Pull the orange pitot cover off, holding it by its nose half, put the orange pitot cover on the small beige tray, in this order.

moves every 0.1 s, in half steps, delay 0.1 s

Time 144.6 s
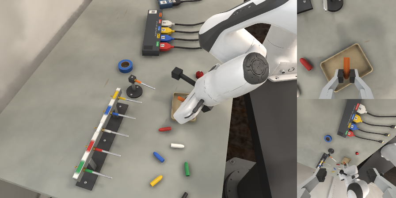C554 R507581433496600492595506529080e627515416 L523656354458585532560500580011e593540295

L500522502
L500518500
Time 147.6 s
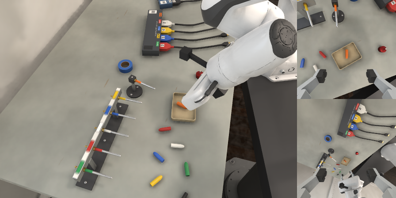C554 R507581433496600492595506529080e627515416 L528633351458585532560500580080e589527279

hold
hold
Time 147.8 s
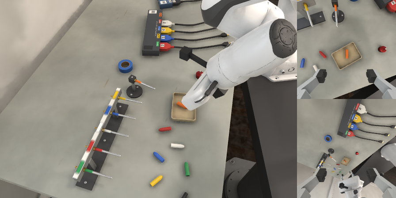C554 R507581433496600492595506529080e627515416 L528633351458585532560500580080e589527279

hold
hold
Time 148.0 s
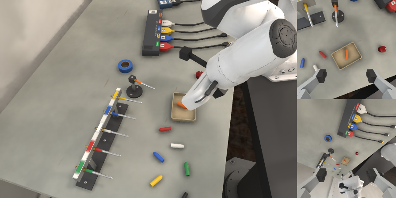C554 R507581433496600492595506529080e627515416 L528633351458585532560500580080e589527279

done
